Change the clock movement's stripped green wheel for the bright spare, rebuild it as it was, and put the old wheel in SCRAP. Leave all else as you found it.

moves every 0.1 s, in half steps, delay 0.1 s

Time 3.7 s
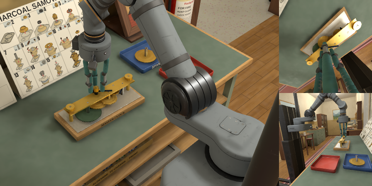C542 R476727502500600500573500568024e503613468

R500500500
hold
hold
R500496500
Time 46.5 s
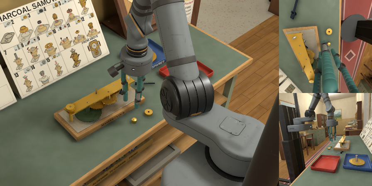C542 R503730494500600500594500466042e514605464

R398478473499586502500
R398482473499588502500
R398484473500588500500
R402486473502586501500
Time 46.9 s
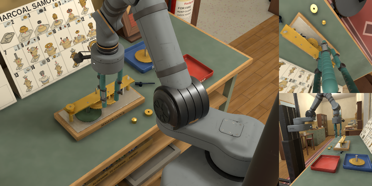C542 R481725488500600500553499415042e502608455

R407490474502586501500
R421492478501586503500
R436494484501588503500
R456498490499588502500
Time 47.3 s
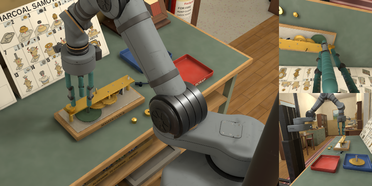C542 R462723482500600500491500400042e493612449

R471498493500580500500
R487500498502550501500
R496500499502518501500
hold
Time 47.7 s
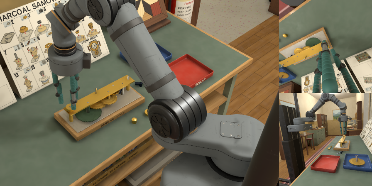C542 R457723481500600500446500416042e490614447

hold
R499516502
R499530502
R499532502
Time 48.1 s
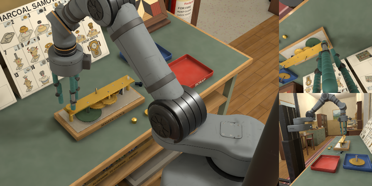C542 R457726481500600500446500416042e489616448

R499526502500500500480
R500516500
R500506500
hold
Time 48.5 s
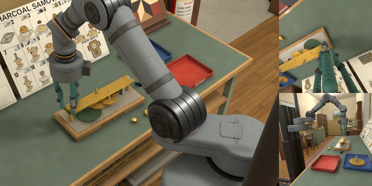C542 R457730481500600500446500416029e488618449

hold
R502500501500500500492
hold
R502500501500474500500
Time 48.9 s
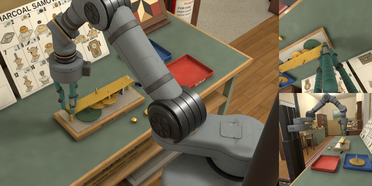C542 R456730481500600500446500416025e488618449

R500500500500426500504
R500500500500392500500
R500500500500382500500
R500500500500382500500
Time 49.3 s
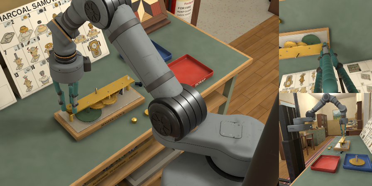C542 R456730481500600500502500400025e488617451

R500500500500382500500
R500500500500382500500
R500500500500382500500
R499500502500382500500
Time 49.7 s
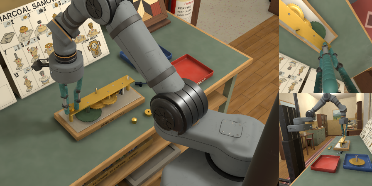C542 R457730481500600500579500439025e489616453

R499500502500384500500
R499500502500382500500
R499500502500382500500
R499500502500382500500
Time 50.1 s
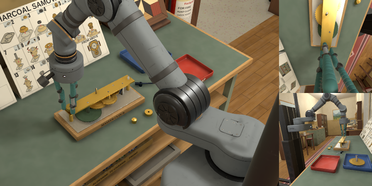C542 R457730481500600500597500523025e490615455

R499500502500382500500
R497500501500382500500
R497500501500382500500
R497500501500382500500
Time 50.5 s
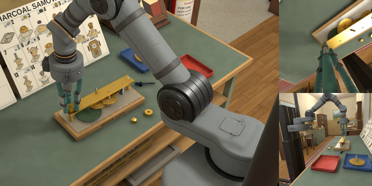C542 R457730481500600500544500590025e491615457

R498500499500382500500
R498500499500382500500
R498500499500382500500
R498500499500382500500
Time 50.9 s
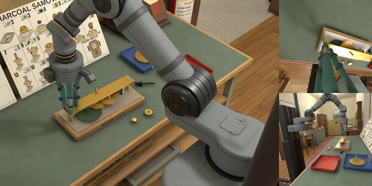C542 R457730482500600500458500591025e492615458

R498500499500382500500
R498500499500382500500
R498500499500382500500
R499500497500408500510
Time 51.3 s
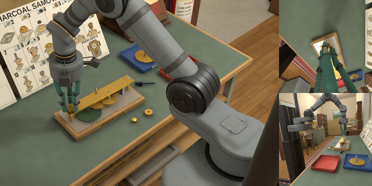C542 R457730482500600500401500513025e493615459

R499500497500456500509
hold
hold
hold
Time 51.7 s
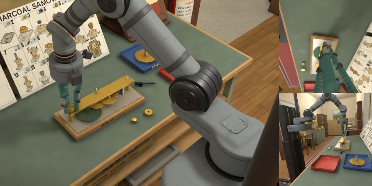C542 R456730481500600500400500493028e493615459

R500500500
hold
hold
R502500501500526500500
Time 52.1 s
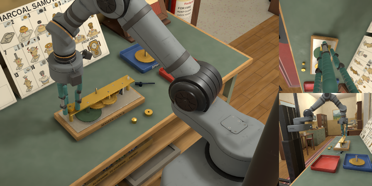C542 R456730481500600500400500494035e493615459

R502500501500574500500
R500500500500608500500
R500500500500616500500
R500500500500616500500
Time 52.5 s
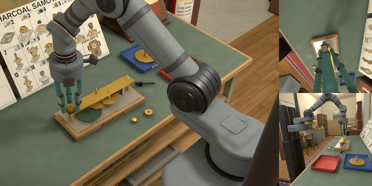C542 R457730482500600500419500559035e493615459

R500500500500618500500
R500500500500618500500
R500500500500618500500
R498500499500618500500
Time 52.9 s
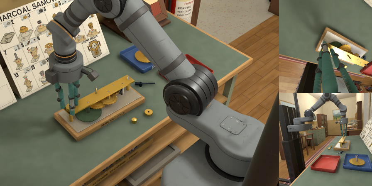C542 R457730482500600500484500599035e491615458

R498500499500618500500
R500500500500618500500
R500500500500618500500
R500500500500618500500
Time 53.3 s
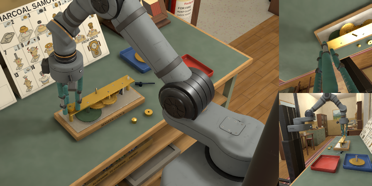C542 R457730481500600500567500574035e490615456

R500500500500618500500
R500500500501618498500
R500500500501618498500e492504483
R500500500500618500500
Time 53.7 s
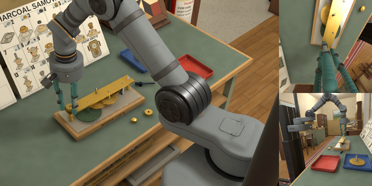C542 R457730481500600500600500495035e489615454

R500500500500616500500
R500500500501616498500
R500500500501618498500
R498500499500618500500
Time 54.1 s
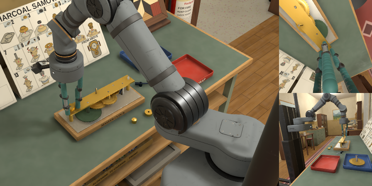C542 R457730482500600500549500413035e489616452

R500500500500618500500
R502500501501618498500
R500500500501618498500
R498500499500590500486
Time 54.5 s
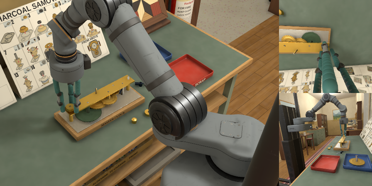C542 R457730482500600500463500407035e488618450

R500500500500544500500
hold
hold
hold
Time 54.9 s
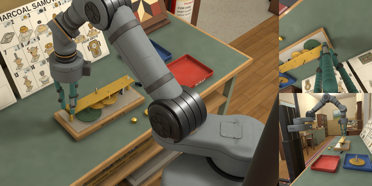C542 R457730481500600500446500416026e488618449

hold
R500500500502474501493
R499500502502426501504
R499500502500392500500
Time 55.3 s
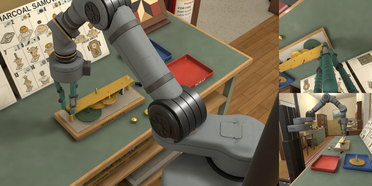C542 R457730481500600500460500409025e488617450

R499500502500382500500
R499500502500382500500
R499500502502382501500
R497500501502382501500
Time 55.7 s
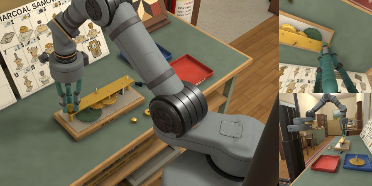C542 R457730481500600500554500416025e489616452

R497500501500382500500
R497500501500382500500
R498500499500382500500
R498500499500382500500
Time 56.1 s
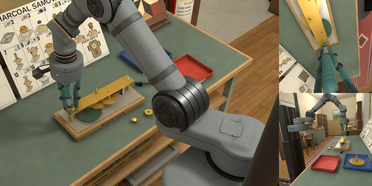C542 R457729482500600500598500478025e489615454

R498500499500382500500
R498500499500382500500
R498500499500382500500
R498500499500382500500
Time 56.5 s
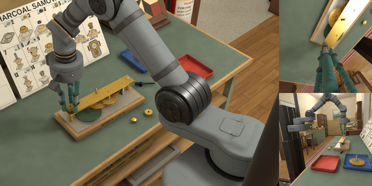C542 R457729482500600500578500562025e490615456

R498500499500382500500
R498500499500382500500
R498500499500382500500
R500500500500382500500
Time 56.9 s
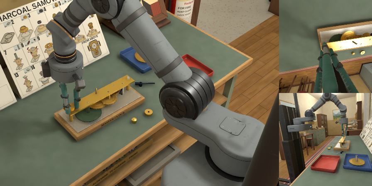C542 R457729482500600500501500600025e491615457

R500500500500382500500
R500500500500384500500
R500500500500382500500
R500500500500382500500
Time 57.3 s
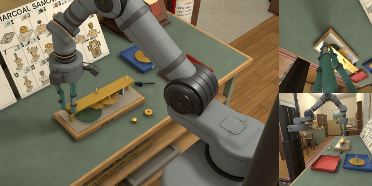C542 R456729482500600500423500564025e493615458

R500500500500382500500
R500500500500408500510
R500500500500456500509
hold
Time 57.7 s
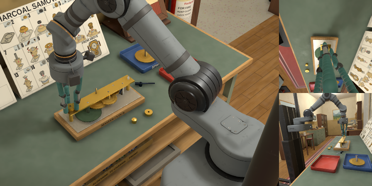C542 R456729481500600500400500495027e494615459

hold
hold
hold
hold
hold
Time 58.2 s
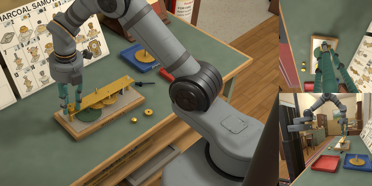C542 R456729481500600500400500494035e494615459

R500500500500550500500
R500500500500598500500
R500500500500616500500
R500500500500618500500
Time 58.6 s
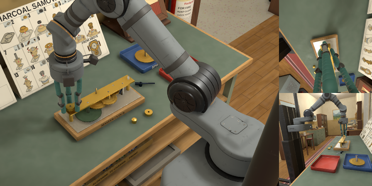C542 R456729481500600500413500550035e493615459

R500500500500618500500
R500500500500618500500
R500500500500618500500
R500500500500618500500
